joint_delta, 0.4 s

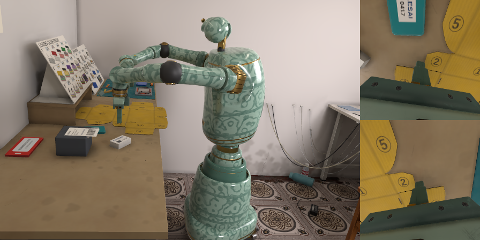R joints 112 30 -112 78 -103 90 -161, 595 -192 37, -1 0 -100, 0 -100 0, 0. L joints 112 28 -112 78 -104 91 -160, 595 182 38, -1 1 -100, 0 -100 -1, 0. Torso joints 237. Base. Camera 470 1508 528, -11 -94 -33, -99 9 9

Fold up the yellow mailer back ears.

R471496499491491471512500 L469495498489491470513500 B500500500
